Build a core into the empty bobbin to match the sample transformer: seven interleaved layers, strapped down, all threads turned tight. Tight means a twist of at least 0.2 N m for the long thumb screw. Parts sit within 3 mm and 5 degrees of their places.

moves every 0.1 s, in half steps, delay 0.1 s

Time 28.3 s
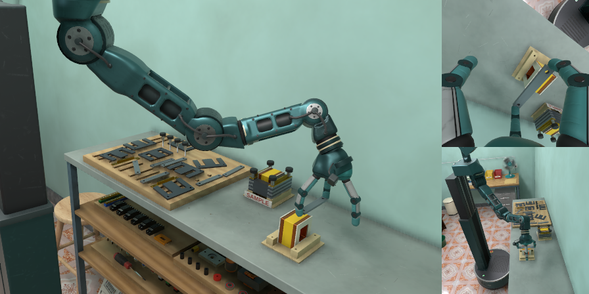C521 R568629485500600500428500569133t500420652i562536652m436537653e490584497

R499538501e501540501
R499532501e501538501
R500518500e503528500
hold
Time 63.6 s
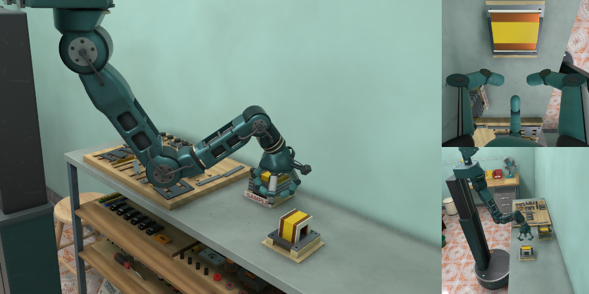C521 R539636513500600500404500472042t500470636i526515637m475515636e464611502

hold
hold
hold
hold
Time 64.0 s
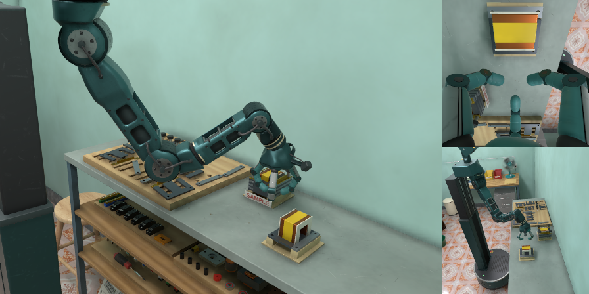C521 R539635513500600500404500472042t500470636i526515637m475515636e464607502

hold
R488500510500494500500t500496503i504503503m495503504
R472502521501488499500t500492508i509505511m491505511
R450504539500476500500t500485515i512507514m490506513
R431504553500466500500t500482512i512507510m485508511
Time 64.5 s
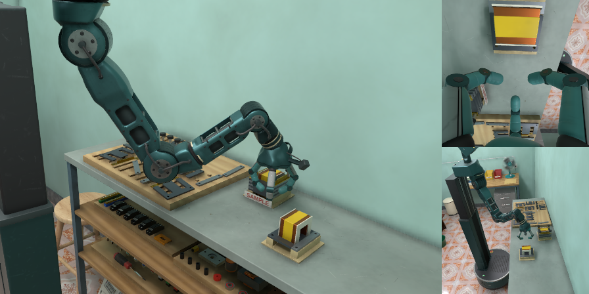C521 R536635515500600500405500468051t500467640i530517641m470517641e462609502

R413506564500456500500t500482507i515509506m484509506
R404508571500450500500t500483502i516509502m483510503
R401508574500446500500t500483500i518510501m483510501
R401508574501442501500t500481500i517510500m484509500
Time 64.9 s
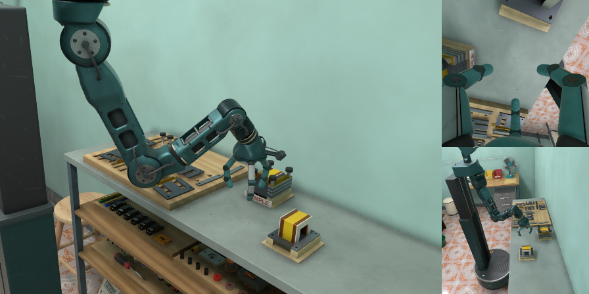C521 R519636528501600500420501440093t500445653i547527652m452528652e450614504

R401508574500440503500t500482500i516509500m484509500
R401508574500440503500i511507500m489507500
R401508574500438503500t500492500
R402508576501434501500t500496500
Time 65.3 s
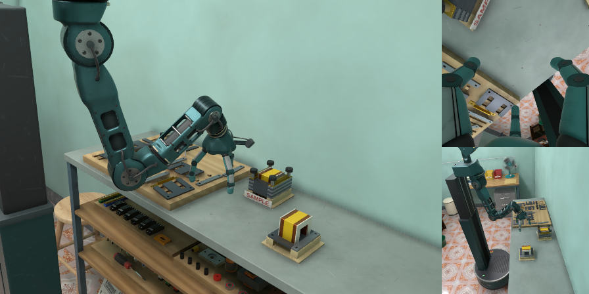C521 R497638544501600499452500412139t500422653i567539653m433539653e439617505

R402508576501432501500t500498500
R401508574500432503500t500501500
R402506576500432503500t500501500
R402506576503432503500
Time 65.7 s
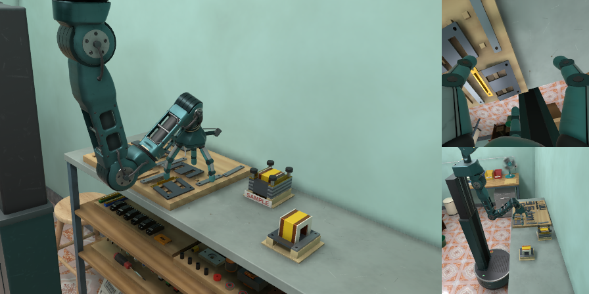C521 R476639559501600499500499400144t500419653i569540653m431540653e433618507

R402508576503434503500
R402508576500434503500
R409506571500438503500
R422506561501448501500
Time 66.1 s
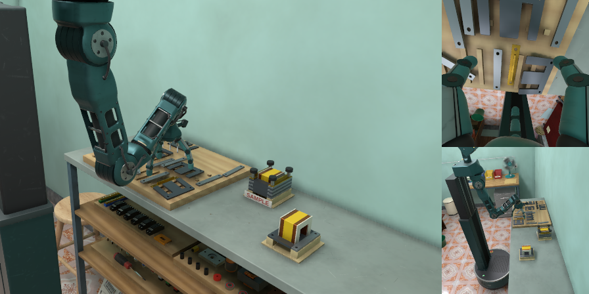C521 R455641575501600500547499412144t500419653i569540653m431540653e432617513

R442504545501462501500
R463502528500476503500
R482500513500488503500
hold
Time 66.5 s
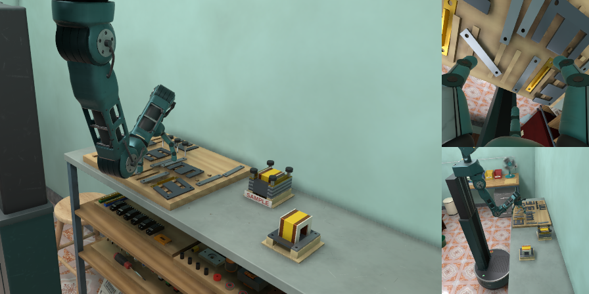C521 R442642585501600500571499430144t500419653i569540653m431540653e431615519

R500500500
hold
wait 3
Rt500485494
Rt500477488
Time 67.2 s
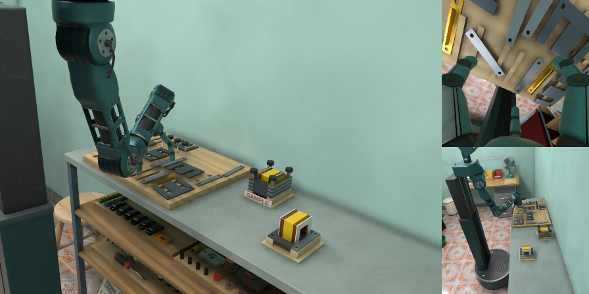C521 R441642586500600500572500431144t500419653i569540653m431540653e431615520

Rt500476486
Rt500482488
Rt500490492
Rt500492493
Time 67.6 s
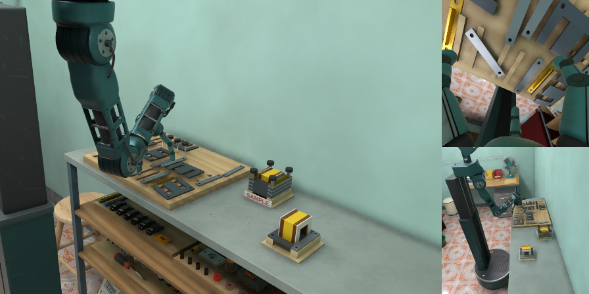C521 R441642586500600500572500431148t500393639i569540653m431540653e431615520

Rt500494495
hold
hold
R500506500
